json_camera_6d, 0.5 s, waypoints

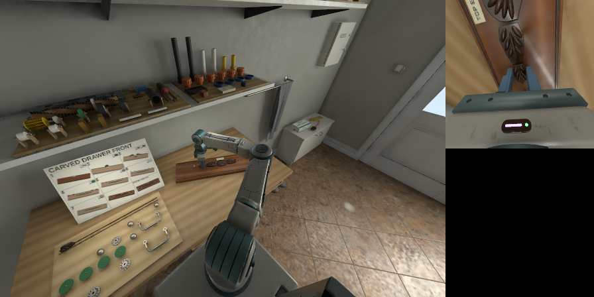R -129 105 969, 0 75 66, 9 66 -75, 26. Base. Camera 764, 0 -75 -67
{"arm": {"position": [-0.129, 0.105, 0.969], "rotation": [0.996, -0.053, 0.067, 0.086, 0.659, -0.747], "gripper": 0.026}, "base": [0.000, 0.000, 0.000]}

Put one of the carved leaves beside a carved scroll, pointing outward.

{"arm": {"position": [-0.129, 0.106, 0.971], "rotation": [0.997, -0.045, 0.057, 0.073, 0.663, -0.745], "gripper": 0.041}, "base": [0.000, 0.000, 0.000]}
